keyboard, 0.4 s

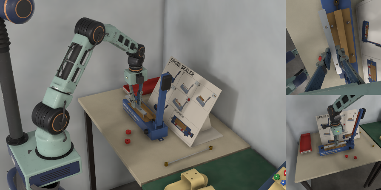R -31 1061 1782, 1 100 0, 88 -1 48, 17. Camera 1979, 0 50 87, 100 0 0

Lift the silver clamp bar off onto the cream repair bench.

> a84 r3 s25 e1 x17
